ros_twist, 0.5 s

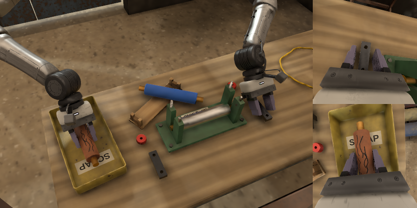R 612 -352 48, 62 5 -79, 9 -100 0, 40. L 710 211 35, 75 0 -66, 0 -100 0, 44. Base. Camera 1078 -319 738, -58 24 -78, 38 93 0

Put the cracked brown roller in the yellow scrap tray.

right_twist: {linear: {x: 0.000, y: 0.001, z: -0.028}, angular: {x: 0.01, y: 0.00, z: -0.01}}
right_gripper: {position: 0.001}
left_twist: {linear: {x: 0.000, y: 0.000, z: 0.000}, angular: {x: 0.00, y: 0.00, z: 0.00}}
left_gripper: {position: 0.044}
cmd_vel: {linear: {x: 0.000, y: 0.000}, angular: {z: 0.000}}
